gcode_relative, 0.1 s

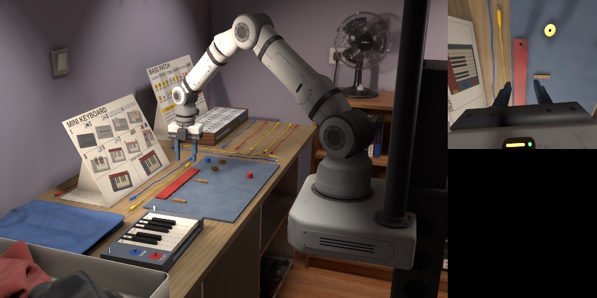R 620 -262 90, 1 0 -100, -100 -8 -1, 47. Base. Camera -66 1389 718, 30 -90 -32, -95 -32 0

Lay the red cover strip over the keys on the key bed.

G91 G1 X0.8 Y-7.0 Z-6.8 A0.0 B-0.1 C-1.3 S47.4
